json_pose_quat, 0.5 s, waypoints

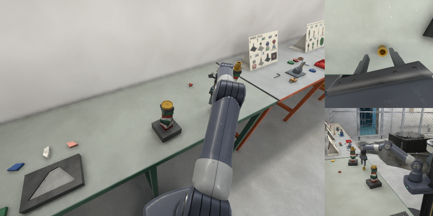R 608 -370 87, 2 2 -100, 48 -88 -1, 60. Base. Camera 21 131 705, 69 -18 -71, -25 -97 0
{"arm": {"position": [0.608, -0.370, 0.087], "rotation": [0.007, -0.969, -0.249, -0.011], "gripper": 0.060}, "base": [0.000, 0.000, 0.000]}

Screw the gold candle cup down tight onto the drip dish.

{"arm": {"position": [0.600, -0.385, 0.067], "rotation": [0.000, -0.963, -0.268, 0.002]}}
